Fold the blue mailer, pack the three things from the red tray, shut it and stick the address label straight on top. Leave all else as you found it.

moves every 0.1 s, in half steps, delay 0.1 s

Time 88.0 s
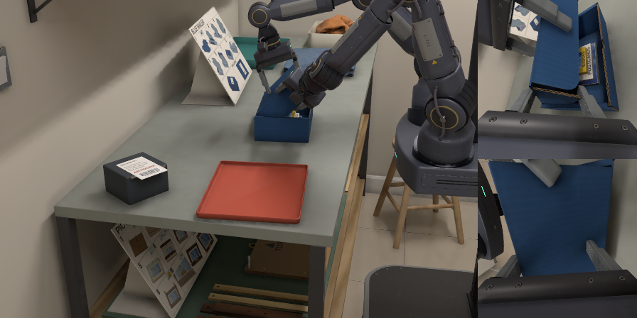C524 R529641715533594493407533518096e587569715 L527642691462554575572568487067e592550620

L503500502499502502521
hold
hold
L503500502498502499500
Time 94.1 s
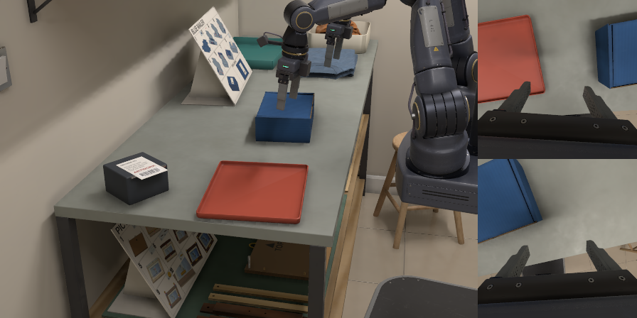C524 R569631748487599505543501590095e632546697 L523631651488599506543500590088e607557660

hold
hold
hold
hold
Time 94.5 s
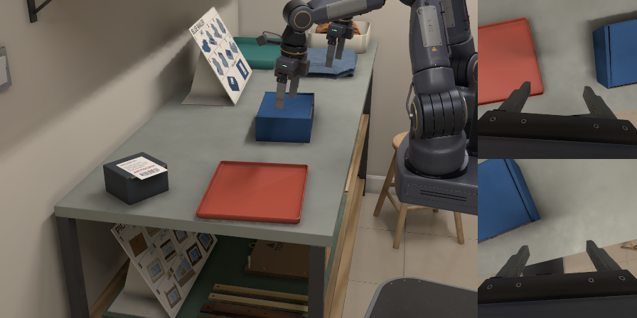C524 R570631749487599505543501590095e632546696 L523631652488599506543500590088e606557660

hold
hold
L476500471509518501460
L449500443519536504460
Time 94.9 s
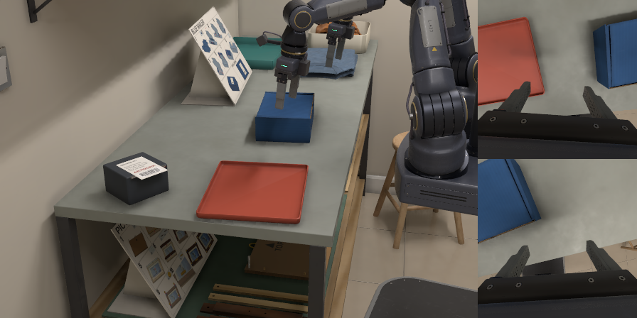C524 R570631749487599505543501590095e632546696 L523631652488599507545499589088e606557659

L437502430523542509460
L435500431523544513500
L438498435521542519500
L435498431522542525461
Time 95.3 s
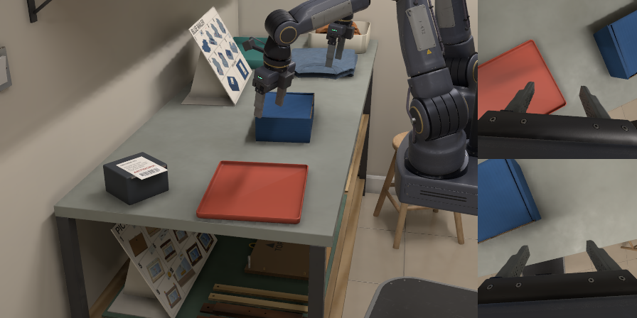C524 R570631748487599505543501590095e632546696 L509632637487595527571490570068e591551642

L437498433520544531500
L436498434518544534500
L434498433516542540500
L436498434514540543500
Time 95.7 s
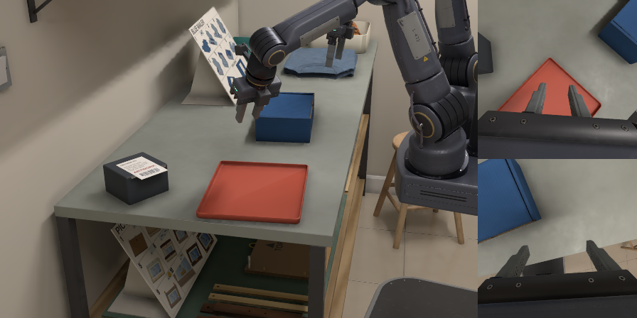C524 R570631748487599505543501590095e632546696 L494632623478586546590500543036e577551622

L437496433512538550500
L434496430510536553500
L435496431508534556500
L434496430504532561500
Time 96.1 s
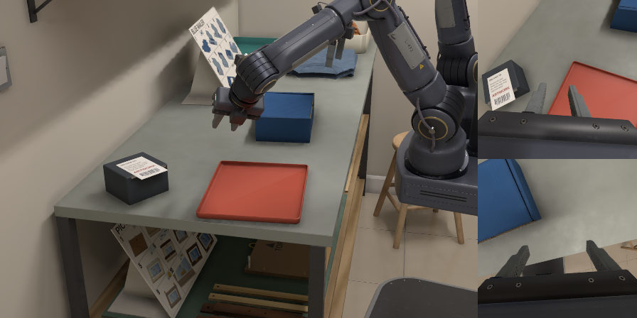C524 R570631748487599505543501590095e632546696 L480631609465571561593531518036e566557609

L434496430501528566500
L434496430498524567500
L434498430494520569500
L434502430492518572500
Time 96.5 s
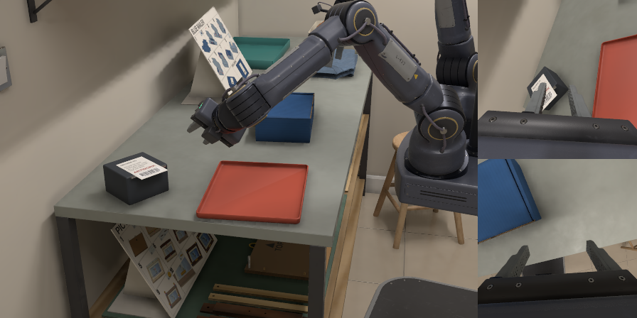C524 R570631748487599505543501590095e632546696 L465631594450550571571571500036e554568597

L437518440492514572500
L444538454492510568500
L460560480495506560500
L478570504498504549500
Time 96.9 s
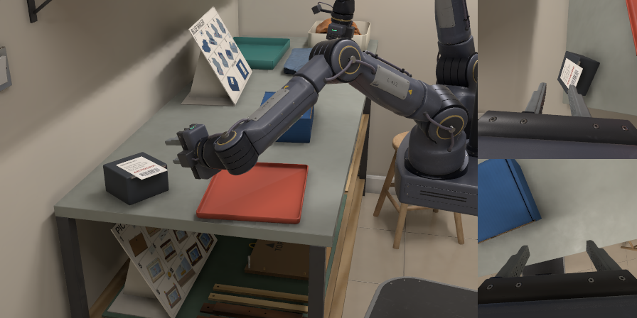C524 R570631748487599506543501590095e632546696 L452636582438525574527596491036e545585585

L492548512499504530500
hold
hold
hold
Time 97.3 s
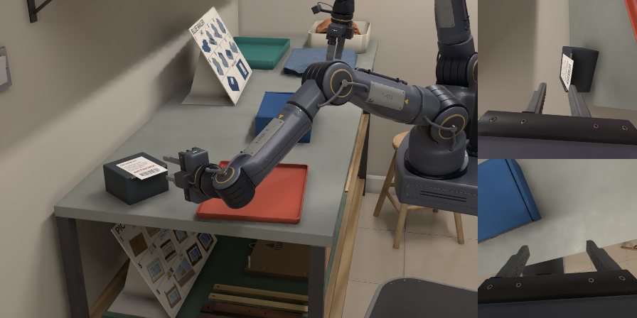C524 R570631748487599506543501590095e632546696 L450645583436513576509599490036e541596581

hold
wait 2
L502496504
hold
hold
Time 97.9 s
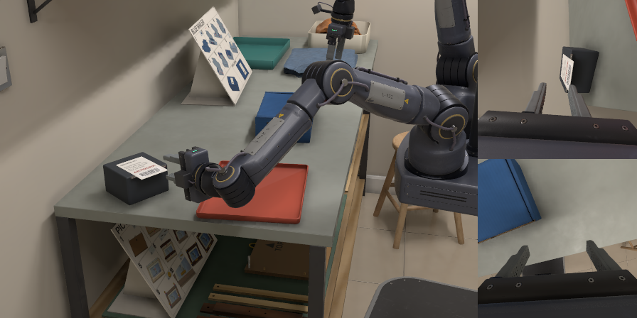C524 R570631748487599506543501590095e632546696 L450645584436514576509599490036e541596581

hold
L490518515
L475536529
L470540537
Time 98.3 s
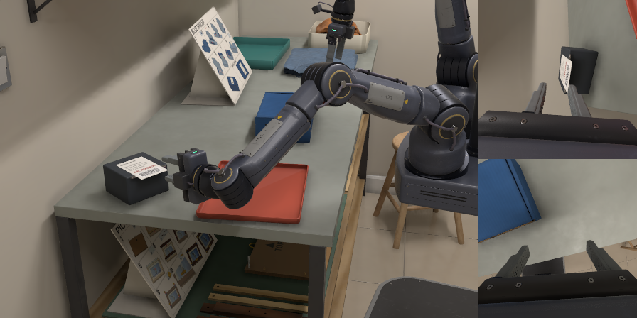C524 R570631748487599506543501590095e632546696 L448648586436514576509599490036e540597581

L471530536
L472518537
L472510537
L473506535
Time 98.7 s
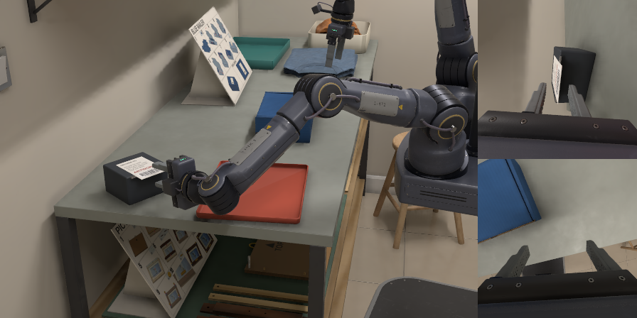C524 R570631748487599506543501590095e632546696 L441654594436514576509599490036e536604584

L476504532
L485502521
hold
hold
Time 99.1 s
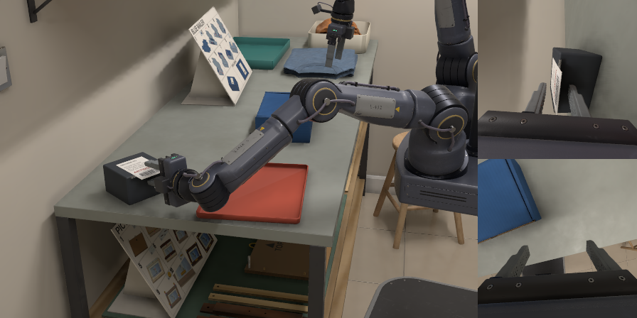C524 R570631748487599506543501590095e632546696 L437655599436514576509599490036e534608587

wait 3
L503496499
hold
hold
L503498499
hold
L502498501500500500464
hold
hold
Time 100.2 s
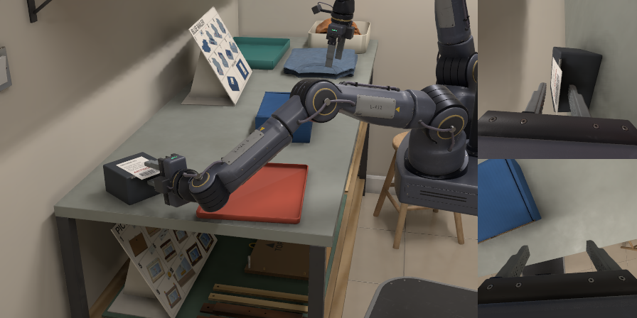C524 R570631748487599506543501590095e632546696 L436655599436514575509599490036e534608587

hold
hold
hold
hold
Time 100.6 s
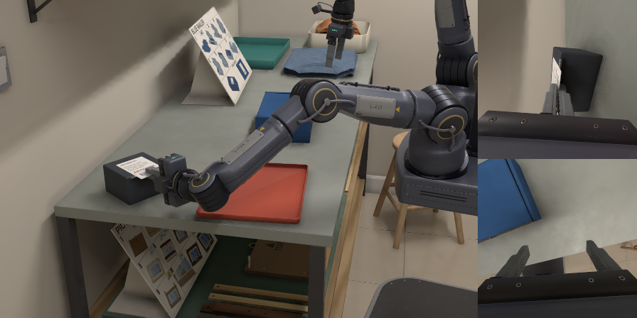C524 R570631748487599506543501590095e632546696 L436654599436513576509599490000e534608587

hold
hold
L504500501
L504494501
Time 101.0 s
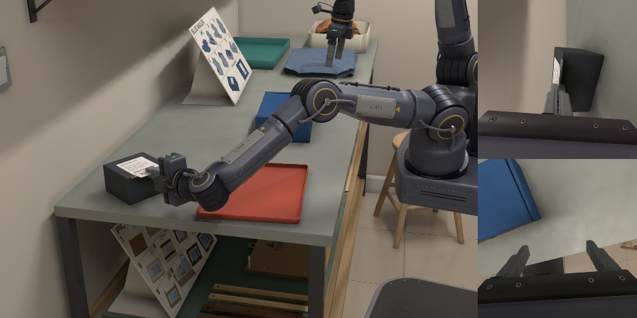C524 R570631748487599506543501590095e632546696 L436654599436513576509599490000e534608587

L506490499
L507482497
L510476492
L516466487
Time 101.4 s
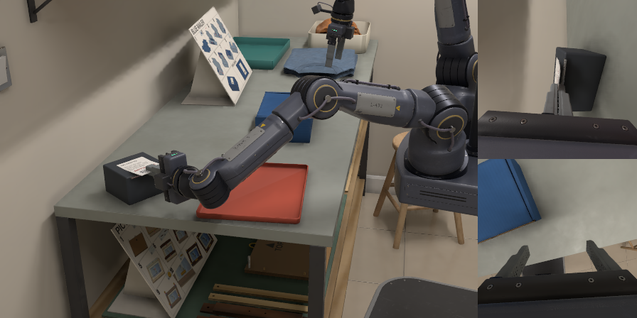C524 R570631748487599506543501590095e632546696 L437652598436514575509599490000e535606587

L533442474
L549418468497498501500
L565428501498494499500
L577452548498492499500
